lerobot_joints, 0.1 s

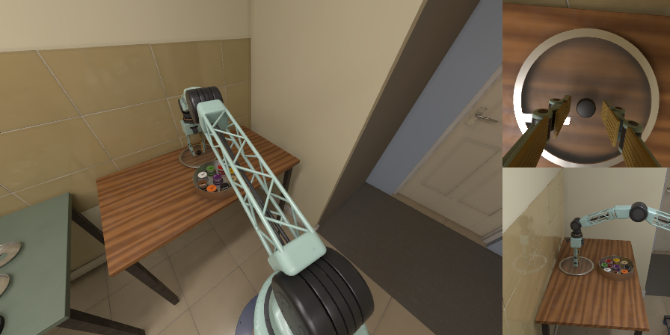R joints 9 71 43 0 66 -6, 1092 -174 46, 0 0 -100, -6 -100 0, 61. Torso joints 151. Base. Camera 46 157 769, 59 -47 -65, -62 -78 0
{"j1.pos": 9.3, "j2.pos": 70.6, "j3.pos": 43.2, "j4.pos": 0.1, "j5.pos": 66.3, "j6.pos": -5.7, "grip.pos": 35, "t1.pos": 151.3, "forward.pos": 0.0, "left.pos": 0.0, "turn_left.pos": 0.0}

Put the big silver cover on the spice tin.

{"j1.pos": 9.3, "j2.pos": 70.6, "j3.pos": 43.1, "j4.pos": 0.1, "j5.pos": 66.3, "j6.pos": -5.7, "grip.pos": 12, "t1.pos": 151.3, "forward.pos": 0.0, "left.pos": 0.0, "turn_left.pos": 0.0}
